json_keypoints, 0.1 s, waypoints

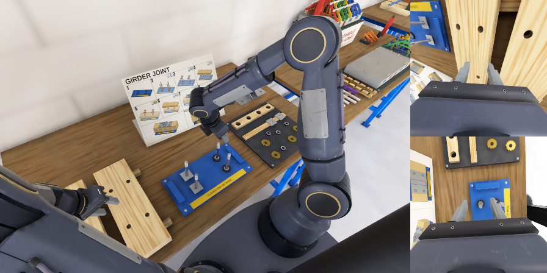R 430 -191 144, 0 -42 -91, -100 0 0, 53. L 429 252 97, 11 -42 -90, 5 91 -42, 42. Base. Camera 43 192 760, 51 -41 -76, -59 -80 3
{"right": {"points": [430.4, -140.3, 252.5, 466.5, -190.8, 143.6, 393.8, -190.8, 143.8]}, "left": {"points": [415.6, 303.3, 204.6, 430.2, 280.4, 83.7, 427.3, 224.3, 109.9]}, "base": [0.0, 0.0, 0.000]}

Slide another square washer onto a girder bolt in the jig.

{"right": {"points": [426.1, -233.7, 251.6, 462.5, -285.4, 143.3, 389.8, -285.8, 143.5]}, "left": {"points": [416.2, 302.4, 205.0, 430.8, 280.4, 83.9, 427.3, 224.1, 109.6]}, "base": [-0.2, 0.2, 0.000]}
